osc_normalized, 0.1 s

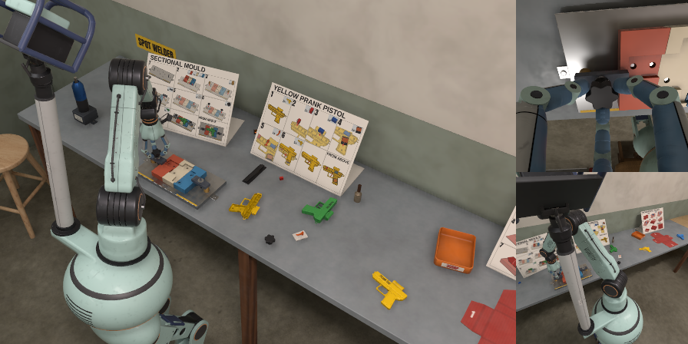R 370 276 80, -1 -1 -100, -57 -82 1, 31, tips 0 -25 146, 22 11 146, -18 12 146. Base. Camera -675 -955 1444, 59 42 -68, 58 -82 0

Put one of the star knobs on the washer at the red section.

[0.003, 0.000, 0.000, 0.000, -0.005, 0.036, 0.53, 0.000, -0.022, 0.001, 0.020, 0.011, 0.000, -0.012, 0.006, 0.000, 0.000, 0.000, 0.000]
